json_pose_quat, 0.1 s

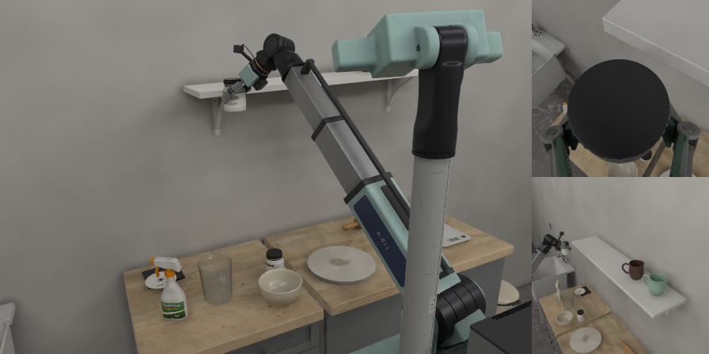R 779 194 706, 62 46 -64, 60 -80 0, 70. Camera -485 629 890, 87 -37 -33, -41 -91 -5
{"arm": {"position": [0.779, 0.194, 0.706], "rotation": [0.133, -0.859, -0.286, -0.404], "gripper": 0.070}}

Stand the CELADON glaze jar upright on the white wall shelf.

{"arm": {"position": [0.785, 0.174, 0.770], "rotation": [0.139, -0.855, -0.296, -0.402], "gripper": 0.060}}
